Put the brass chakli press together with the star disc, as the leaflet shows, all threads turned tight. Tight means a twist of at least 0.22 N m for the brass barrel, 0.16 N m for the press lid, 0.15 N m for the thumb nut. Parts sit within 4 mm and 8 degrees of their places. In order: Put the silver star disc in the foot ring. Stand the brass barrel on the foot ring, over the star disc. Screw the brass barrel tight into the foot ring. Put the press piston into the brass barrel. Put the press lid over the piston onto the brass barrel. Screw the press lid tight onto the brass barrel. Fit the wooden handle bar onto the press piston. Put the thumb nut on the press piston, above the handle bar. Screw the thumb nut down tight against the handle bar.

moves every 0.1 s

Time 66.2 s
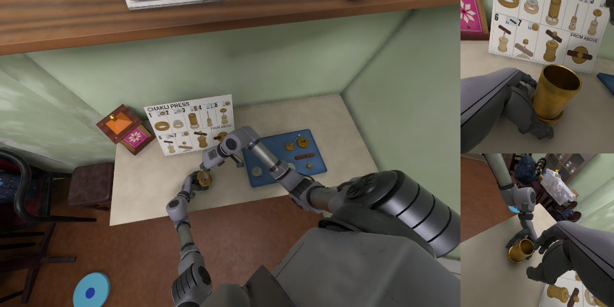C568 R485686304497600508408501461038t515520624i523573625m505573625r489540565l473538559e571653270 L464729295564570531550492414057t515503624i525405626m505457574r489460566l473463561e476651200

R542482516503482499500t501522495i499489498m500490497r500500498l500500498
R544482517503482499500t500502500i500499500m500499500r500500501l500500501 Ll500499499
R545484517504482499500i500502501r500500501l500500501
R546485517504482499500m500504502l500500501
R548486518503483498500t500495501
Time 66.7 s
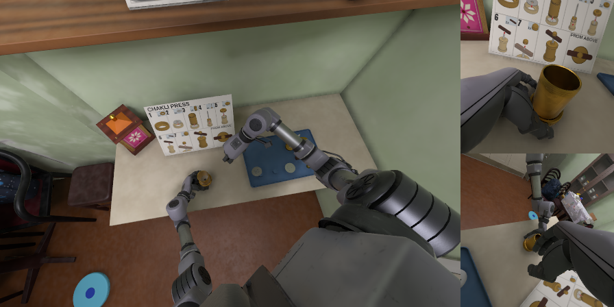C568 R509676313494599514427505432030t515525624i523570625m505570625r489540566l473538560e593642287 L464728295564570531550492414057t515503624i525405626m505457574r489460566l473462560e475651201

R548489519503484497500
R549492519502485497500 Ll500501500
R550493519501485497500
R550496519501486497500
R549499519501488498500
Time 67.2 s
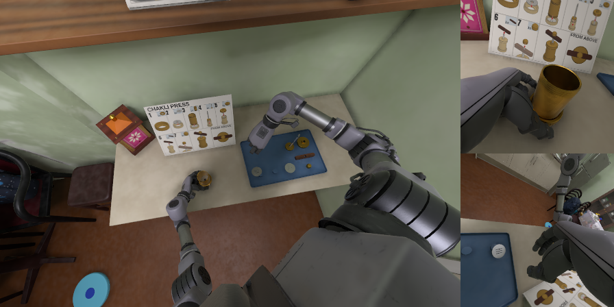C568 R535672324494599516449511415032t515524624i523570625m505570625r489540566l473538560e613621298 L464729295564570531550492414057t515503624i525405626m505457574r489460566l473463560e475651201

R551502519500488498500
R551504520499489499500
R550507519498489501500
R550509519498489502500
R549511519498489504500
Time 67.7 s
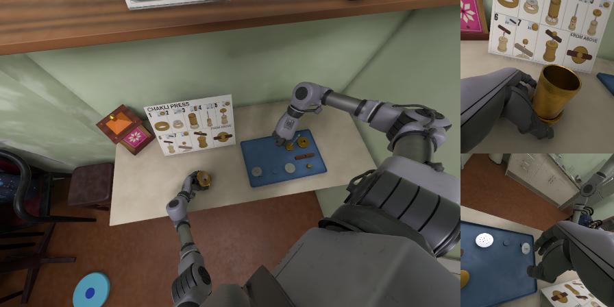C568 R562674335491599512468509406032t515524624i523570625m505570625r489540566l473538560e625599304 L464729295564570531550492414057t515503624i525405626m505457574r489460566l473463560e475651201

R550513519498490506500
R550514519498490508500
R548514519499489510500
R542514516499490512500
R536514513500491512500
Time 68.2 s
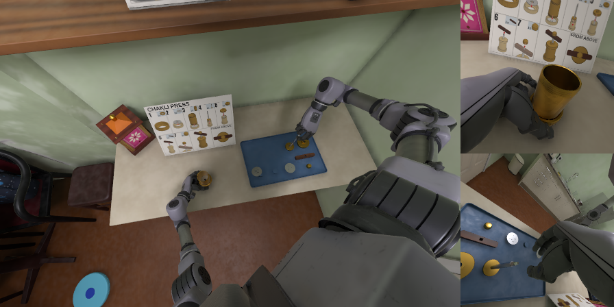C568 R587681345472596505486501401032t515524624i523570625m505570625r489540566l473538560e625600303 L464729295564570531550492414057t515503624i525405626m505457574r489460566l473463560e475651201

R523516508500494508500
R513517504500496505500
R504511501 Ll500499500
R500504500
hold
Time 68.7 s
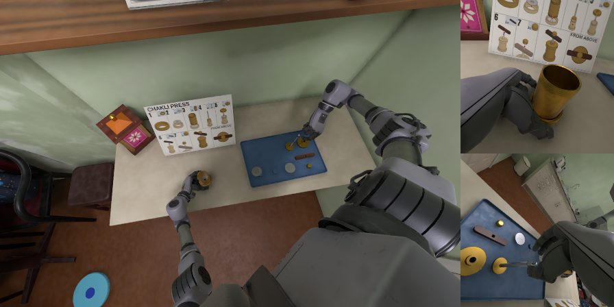C568 R594687347462593503492500400032t515524624i523570625m505570625r489540566l473538560e621608302 L464729295564570531550492414057t515503624i525405626m505457574r489460566l473462559e475651201

hold
hold
R497510501 L501501498
R494518502 L501501496
R491519500 L501501496l500501500
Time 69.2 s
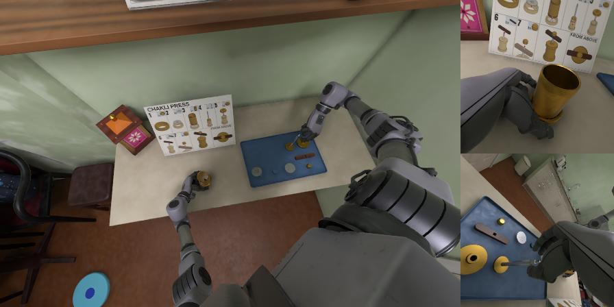C568 R592691348463593503492500400032t515524624i523570625m505570625r489540566l473538560e618612303 L464729295564570531550492414057t515503624i525405626m505457574r489460566l473462560e476651200

R493516500
R495513501
R496511501
R498506500
R499502499
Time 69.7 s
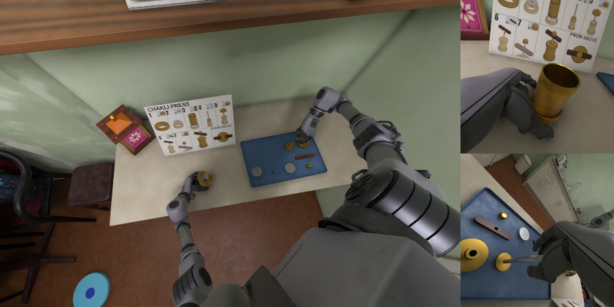C568 R590697348463593503492500400032t515524624i523570625m505570625r489540566l473538560e612617303 L464729294564570531550492414057t515503624i525405626m505457574r489460566l473463560e476651200

hold
Rt500502500i500498500m500498500 Lt500498500i500501500
Rt500505500i500495500m500495500 Lt500495500i500505500
Rt500505500m500495500 Lt500492500i499508500
Rt500505500i500495500m500495500 Lt500490500i499510500
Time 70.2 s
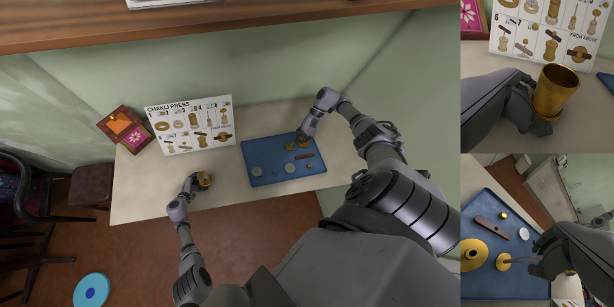C568 R590697348463593503492500400023t515528624i522566625m505566625r489540566l473538560e613617303 L464729294564570531550492414048t515497624i524411626m505457574r489460566l473463559e476651200

Rt500504500i500495500m500495500 Lt500499500i500501500
Rt500504500i500495500m500495500 Lt500493500i499506500m500500499r500500499l500500499
Rt500504500i499495500m500495500 Lt501485500i499515500m500500497r500500497l500500498
Rt500504500i499495500m500495500 Lt501475498i498524498l500500497
Rt500504500i499494500m500495500 Lm500500497r500500497
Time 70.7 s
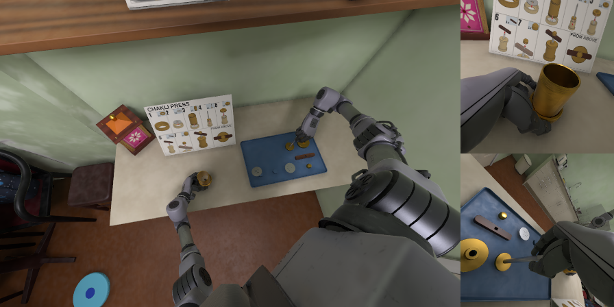C568 R590697348463593503492500400010t515534624i522559626m505558626r489540566l473538560e613617303 L464729294564570531550492414042t514493625i524414626m505457572r489460563l473463557e476651200

Rt500504500i500498500m500495500 Li498523497m500500497r500500497l500500498
Rt500504500i500500499m500494500 Lt502477498m500500497l500500498
Rt500501499i500497499m500499499 Lm500500497r500500497l500500498
Rt501509497i499492498m500496497r500500498l500500499 Lm500500497r500499497l500500498
Rt501515494i499489497m500493495r500500497l500500497
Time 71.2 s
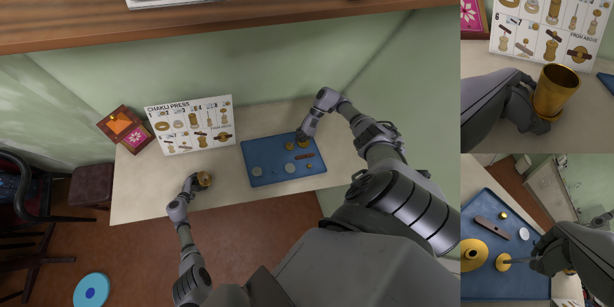C568 R590697348463593503492500400005t515536624i521557626m505555625r489540565l473538559e613617303 L464729294565570531550492414042t514493625i524414626m505457567r488459559l473463554e476651200

Lm500500497r500499498l500499498
Rt501515495r500500497
Rt502515495r500500497l500500498 Lm500500497r500499498l500499498
Ri499490497l500500498
Rt502516494i499490496m500493497r500500497l500500498
Rl500500498 Lm500498499r500499499l500499499
Rt502517494r500501497l500501498
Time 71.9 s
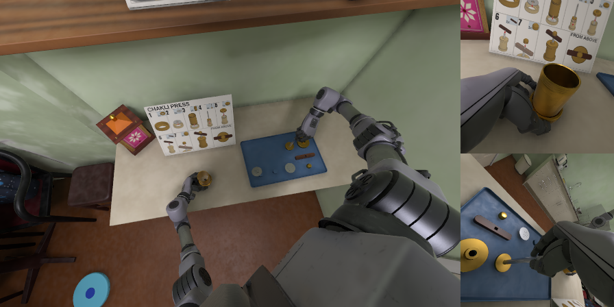C568 R589697348463593503492500400004t515537624i521556626m505554625r489540559l473538554e613617303 L464729294565570531550492414042t514493625i524414626m505456563r488458556l473461552e476651200

Ri499490496m500493496r500501497l500501498
Rt502518493i499489496l500501498
Rm500492496r500501498
R501499500t502519493l500501499
Rr500502499l500501499
Ri499488496
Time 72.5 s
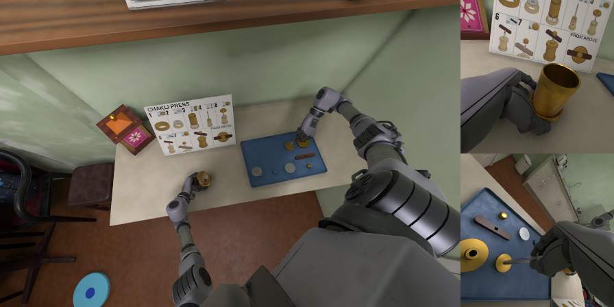C568 R590697348463593503492500400004t515537624i521556626m505554625r488543556l472540551e613617303 L464729294565570531550492414043t514493625i524414626m505455563r488457555l472461551e476651200

R501500500t502520492i499488495l500501499
Ri499487495m500491495
R497491499500501499500t503521492
R490475497501501497500
R478469492501502494500
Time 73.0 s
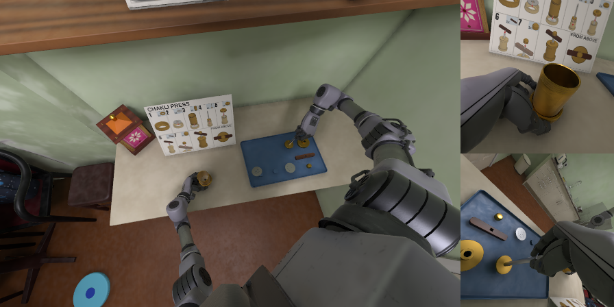C568 R587691347466594505491502400003t515537624i521556626m505554625r488543555l472540551e617614302 L464729294565569531550492414043t514492625i524414626m505455563r488457555l472461551e476651200

R463475484500503491500
R452482478501504490500
R449485478502504492500
R451486479502504495500 Lt503477498l500499500
R450487480502504496500
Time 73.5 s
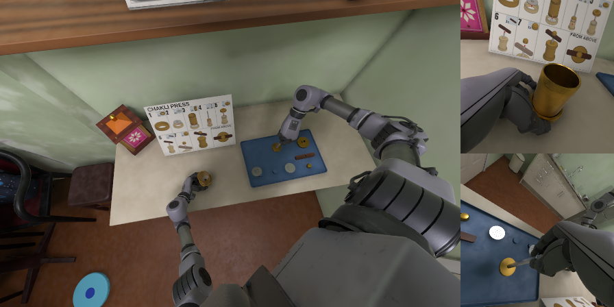C568 R562682336482598510485507401003t515537624i521556626m505554624r488543555l472540551e621610301 L464729294565569531550492414043t514493625i524414626m505455563r488457555l472460551e476651200

R449487479503503497500
R450488479503503499500
R452489480502504501500
R451489480501505502500
R451489479500505502500
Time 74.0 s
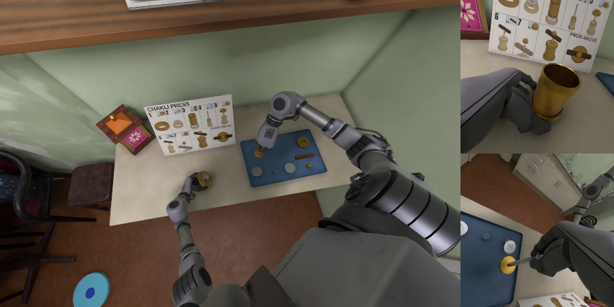C568 R536676325484597515477511403003t515537624i521556626m505554624r488543555l472540551e610625298 L464729294565569531550492414043t515493625i524414626m505455563r488457555l472460551e476651200

R450490479500506502500
R451491480500507503500
R451491480499507504500
R451492479498508504500i499486494m500492496
R451493479498510504500
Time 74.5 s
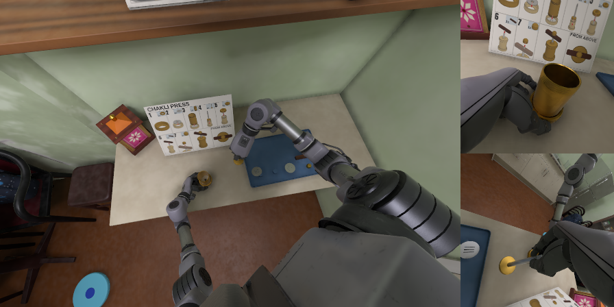C568 R509672313481597516463508407003t515537624i521556626m505554624r488543555l472540551e589641291 L464729294565569531550492414043t515493625i524414626m505455563r488457555l472460551e476651200

R451493479498511504500
R450493479498512503500
R451494480499513503500
R450494479499515504500
R453495480499515503500
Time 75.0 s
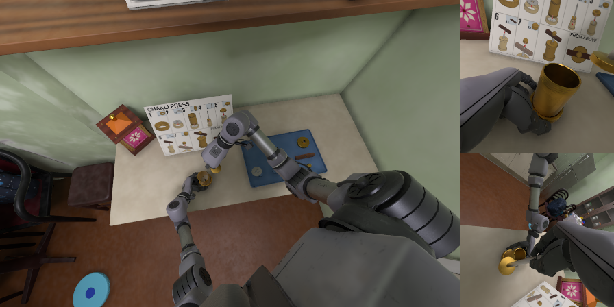C568 R482669302479596518441503419003t515537624i521556626m505554624r488543555l472540551e566651278 L464729294565569531550492414043t515493625i524414626m505455563r488457555l472460551e476651200

R456495481499515503500
R465499485499513503500
R477506490499509502500
R489508494500505501500
R496504498t502521491m500493497
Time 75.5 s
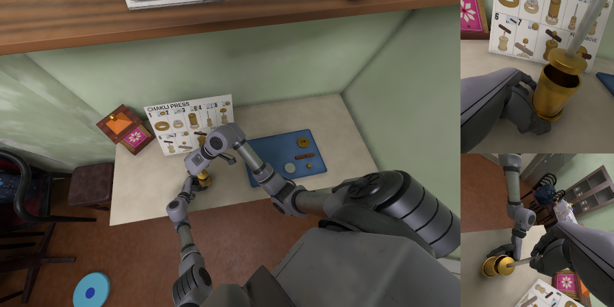C568 R468671296480596521428500431003t515537624i521556626m505554625r488543555l472540551e552654264 L464729294565570531550492414043t515493625i524414626m505455563r488457555l472460551e476651200

hold
hold
R500499500
hold
hold
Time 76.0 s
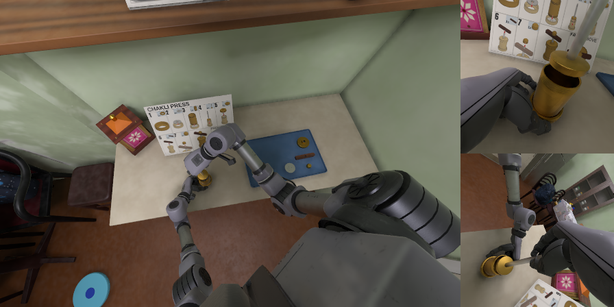C568 R468671296480596521428500431003t515538624i521556626m505555625r488543555l472540551e552654264 L464729294565569531550492414043t515493625i524414626m505455563r488457555l472460551e476651200

hold
hold
hold
hold
R499502499
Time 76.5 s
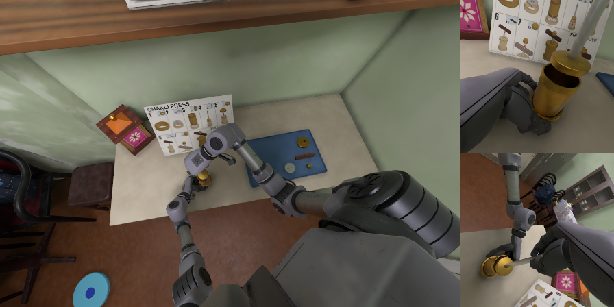C568 R468671296480596521428500431003t515538624i521556626m505555625r488543555l472540551e552654264 L464729294565569531550492414043t515493625i524414626m505455563r488457555l472460551e476651200

R498505497
R498506496
R499506497
R500506499
R500506500
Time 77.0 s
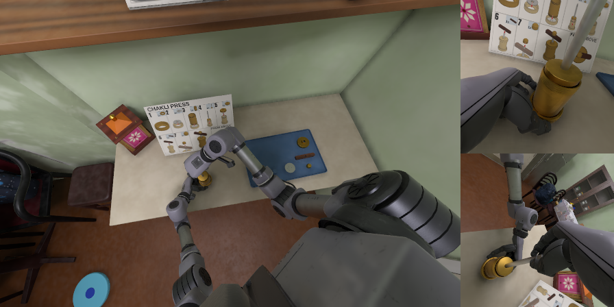C568 R467675295480596521428500431003t515538624i521556626m505555625r488543555l472540551e552654262 L464729294565569531550492414043t515493625i524414626m505455563r488457555l472460551e476651200

R500506500
R500506500
R500503500
hold
hold
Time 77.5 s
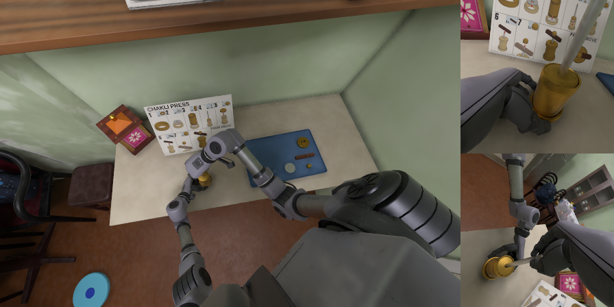C568 R467677294480596521428500431003t515538624i521556626m505555625r488543555l472540551e553655261 L464729294565569531550492414043t515493625i524414626m505455563r488457555l472460551e476651200

R501507502t504529486i498481491m500487493
R502515504t505532483i498479490m500485492
R502522503t505533483
R501526502i498479490
R501527501
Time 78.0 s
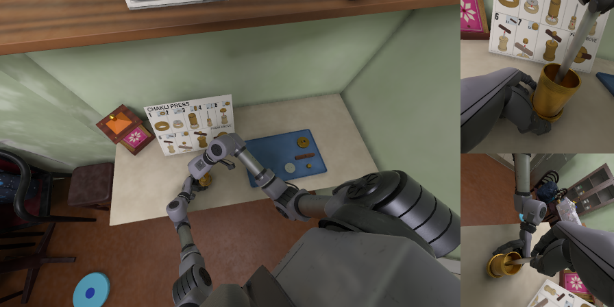C568 R468688296480596521428500431002t515538624i521556625m505554625r488543555l472540551e555655261 L464729294565569531550492414043t515493625i524414626m505455563r488457555l472460551e476651200

R501525500
R500519500
R500512500
R500508500
R500506500
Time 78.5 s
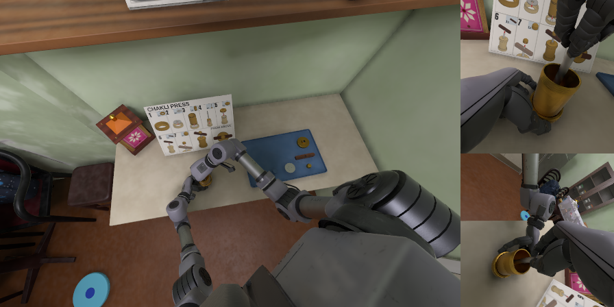C568 R468696296480596521428500431002t515538624i521556625m505554625r488543555l472540551e556655259 L464729294565569531550492414043t515493625i524414626m505455563r488457555l472460551e476651200

R500504500
R500502500t503526488i499484493m500489494
Rt501509497i500494498m500496498
Rt500499500i500501500m500501500
hold
Ri500501500m500501500
Rt500500499m500501500
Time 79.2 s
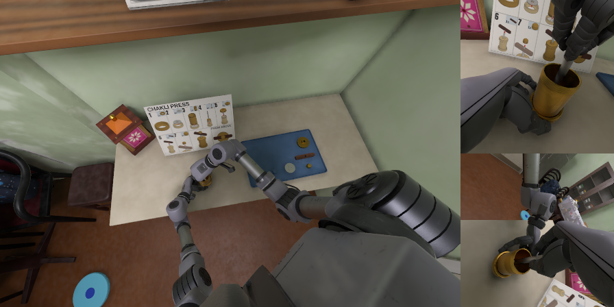C568 R468697296480596521428500431006t515535624i521558626m505555625r488543555l472540551e556655259 L464729294565569531550492414043t515493625i524414626m505455563r488457555l472460551e476651200

Rt500498500i500502500m500503500
Rt500494500i501506499m500509500r500499503l500499502
Rt500489500i501511499m500513500r500497506l501498505
Rt500492500i501508499m500509500r500497506l501497506
Rt500496500i500504500r500498507l500498506
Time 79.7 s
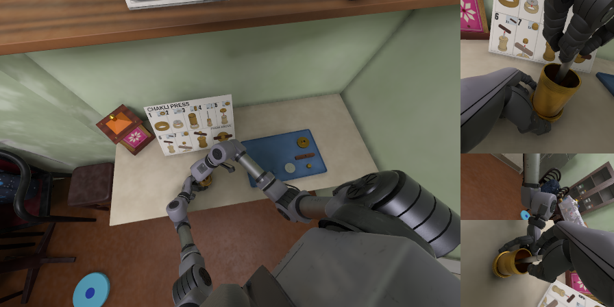C568 R468697296480596521428500431027t515526624i522568625m505567625r489540561l473538556e556655259 L464729294565569531550492414043t515493625i524414626m505455563r488457555l472460551e476651200

hold
Rl500500503
Rr500500502
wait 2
R502480498
R507463498499500500500t500497500i500503500m500503500
